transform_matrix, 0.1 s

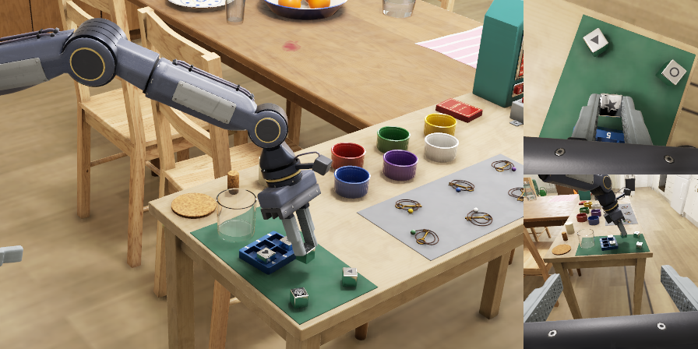R 354 -179 249, 68 69 -26, 72 -70 2, 110. L 758 154 58, 35 -20 -92, -51 -86 -1, 24. Camera 842 -1120 922, -11 86 -49, 99 14 3
right matrix: 0.165 0.718 0.676 0.354 0.204 -0.695 0.689 -0.179 0.965 0.024 -0.261 0.249; gripper: 0.110
left matrix: 0.790 -0.505 0.346 0.758 -0.466 -0.863 -0.195 0.154 0.398 -0.007 -0.918 0.058; gripper: 0.024

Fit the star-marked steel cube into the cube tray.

right matrix: 0.164 0.718 0.676 0.354 0.204 -0.695 0.689 -0.179 0.965 0.025 -0.261 0.249
left matrix: 0.772 -0.541 0.333 0.734 -0.498 -0.841 -0.210 0.169 0.394 -0.004 -0.919 0.087; gripper: 0.000
